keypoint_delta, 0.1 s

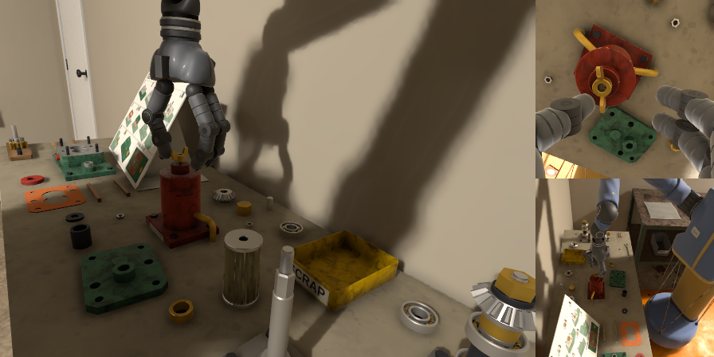R -135 150 520, 0 100 0, 89 0 -46, 59, tips 0 -42 177, 15 40 178, -15 40 178. Base. Camera 1163, 2 34 94, 100 -7 0

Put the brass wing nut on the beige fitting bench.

R487503522497499502505499498t500500500i500500500m500500500
